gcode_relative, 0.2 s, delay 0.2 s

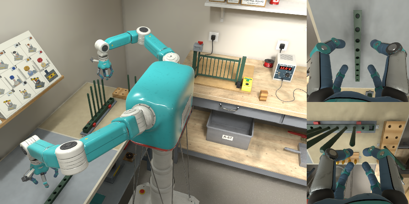R 468 -224 266, 1 0 -100, -71 -70 -1, 30, tips 0 -22 123, 22 0 123, 0 22 123, -21 0 123. L 395 506 148, -1 0 -100, 69 72 -1, 68, tips 0 41 123, 41 0 123, 0 -41 123, -41 0 123. Base. Camera -338 1038 1132, 29 -75 -59, -94 -35 -1

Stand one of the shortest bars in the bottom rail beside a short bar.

T1 G91 G1 X-21.6 Y-41.1 Z-7.8 A0.0 B0.0 C0.0 S30.7
T2 G91 G1 X0.0 Y0.0 Z0.0 A0.0 B0.0 C0.0 S68.2
